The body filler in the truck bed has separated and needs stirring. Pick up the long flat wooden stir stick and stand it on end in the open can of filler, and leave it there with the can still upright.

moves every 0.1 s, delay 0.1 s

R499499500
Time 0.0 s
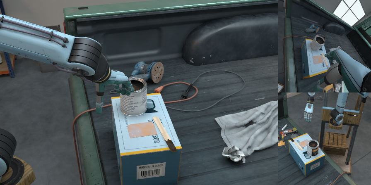C535 R474637438500600500549500587096t515488623i521606624m504606625r487607622l472604602e371565411

Rm500498500
Ri498500500m500481499r500489501l500498501
Ri496500500m500456485r500458494l502476507
Ri495500500m502446462r502437467l506446496
Rm502461457r503451448l507440468
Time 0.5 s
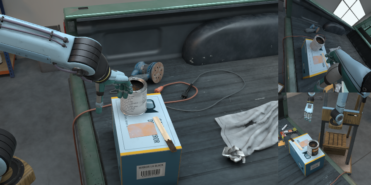C535 R474637438500600500549500587080t515488623i517606624m504560608r488560612l474575609e371565411

Ri498500500m502484470l505463455
Rl501490466
Rm500499494l500501485
Ri500499500m500500496r500501495l500502494
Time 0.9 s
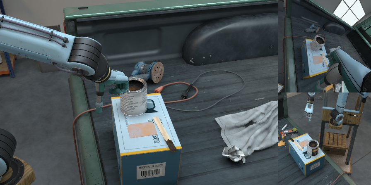C535 R474637438500600500549500587072t515488623i515605624m506544577r490539570l478538563e371565411

R502501503500501500500t500503501i500496501
R507503508500504499500t500507501i500494501
R514508515500507499500t500510501i500492501
R521512523499510499500t500511500i500490500
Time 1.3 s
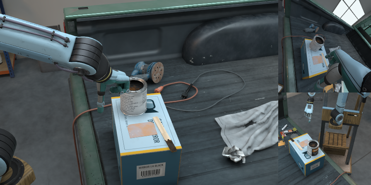C535 R476638439500600500551500586063t515493624i515600625m506544575r490540566l479540560e372565411

R528518531499513499500t500509499i500490496
R534523537499516498500t500509494i500490491
R538528541499517497500t500510488i500491487
R539532543498517497500t500511484i500491487
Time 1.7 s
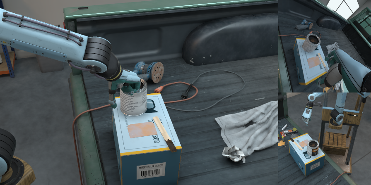C535 R487645451501600498565501576040t516509618i516583616m506544575r490540566l479540560e382565413

R539535543498518497500t501509488i501491492
R538537542498518497500t501509493i501491496
R536539540498518497500t500503498i500497499
R535542539499519497500t500504500i500497500
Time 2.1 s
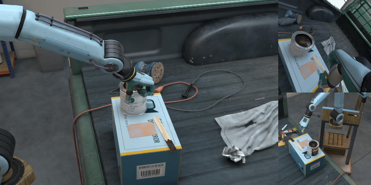C535 R499658464502600494579501561024t517519606i517573608m506544575r490540566l479540560e397565417

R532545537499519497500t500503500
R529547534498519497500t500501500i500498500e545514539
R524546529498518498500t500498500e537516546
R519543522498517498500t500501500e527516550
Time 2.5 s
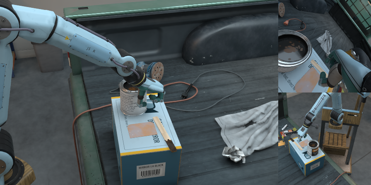C535 R509673476503600492590501543022t516521606i517571608m506544575r490540566l479540560e412570428

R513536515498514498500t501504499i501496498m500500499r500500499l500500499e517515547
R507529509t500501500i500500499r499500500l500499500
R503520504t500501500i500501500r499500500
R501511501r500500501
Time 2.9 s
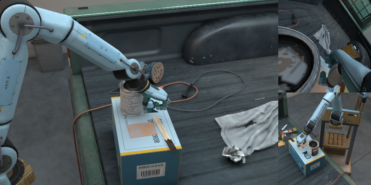C535 R513684480503599490595500532019t517523606i517570607m506544574r490540566l478539560e417574441

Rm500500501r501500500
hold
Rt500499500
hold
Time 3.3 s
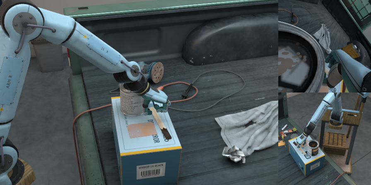C535 R513685480503599490595500532019t516523606i517571607m506544575r490540566l478539560e418574442

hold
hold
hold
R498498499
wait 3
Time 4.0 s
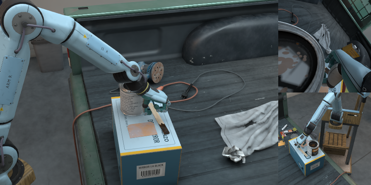C535 R513685480503599490595500532020t516523606i517571607m506544575r491540566l478539560e417574442

R504510500
R508520502
R507525502
R504521501
R501515499
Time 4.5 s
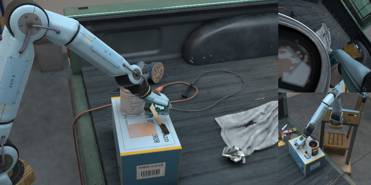C535 R515691480503599490595500532020t516523606i517571607m506544575r491540566l478539560e421577447

R499511500
R499506499
R499503499
hold
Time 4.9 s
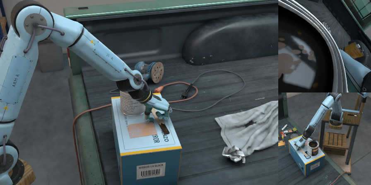C535 R515695480503599490595500532020t516523606i517571607m506544575r491540566l478539560e422578449

hold
Rt501501500i500499501
Rt501505500i500496501
hold
Ri500496501
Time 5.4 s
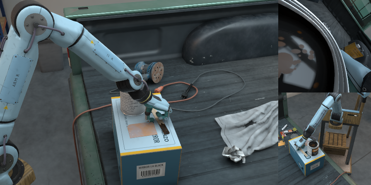C535 R515695480503599490595500532015t517526606i517568607m506544575r491540566l478539560e422578450

Rt500502500i500496501
Ri500496501
Rt500502500i500496501
Rt500503500i500495500
